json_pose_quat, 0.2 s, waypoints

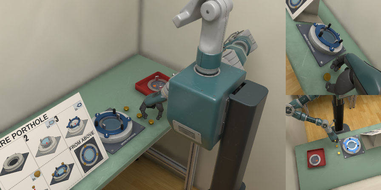R 367 -179 44, 1 -1 -100, 89 45 1, 40, tips 15 19 124, 23 74 126, 6 74 125, -10 40 66, -21 39 60. Base. Camera -365 871 1112, 48 -64 -60, -78 -62 3
{"arm": {"position": [0.367, -0.179, 0.044], "rotation": [0.007, 0.524, 0.852, 0.001], "gripper": 0.040, "thumb": [0.015, 0.019, 0.124], "index": [0.023, 0.074, 0.126], "middle": [0.006, 0.074, 0.125], "ring": [-0.010, 0.040, 0.066], "little": [-0.021, 0.039, 0.060]}, "base": [0.000, 0.000, 0.000]}

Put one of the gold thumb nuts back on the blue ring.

{"arm": {"position": [0.367, -0.179, 0.042], "thumb": [0.015, 0.020, 0.124], "little": [-0.022, 0.039, 0.060]}}
